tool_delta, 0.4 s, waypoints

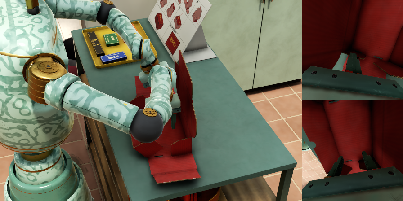R 22 1142 1280, 1 100 1, 98 -2 20, 57. L 39 1141 1457, 44 89 -12, -90 42 -14, 0. Base. Camera 1228, -1 63 78, 100 2 0

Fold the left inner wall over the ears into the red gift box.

R434453462500499503500 L499500502500500500500 B500500500
